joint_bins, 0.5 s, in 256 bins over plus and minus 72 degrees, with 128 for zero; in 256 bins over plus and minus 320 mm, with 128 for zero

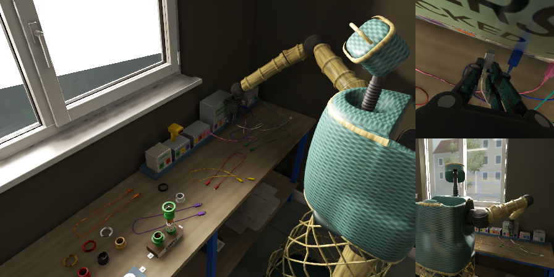R joints 110 38 38 91 -75 -47 39, 824 -312 89, 10 1 -99, 4 -100 0, 16. Torso joints 788. Camera -108 1064 1162, 51 -62 -59, -77 -64 1

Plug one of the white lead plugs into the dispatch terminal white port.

126 126 129 123 131 127 125 0 128
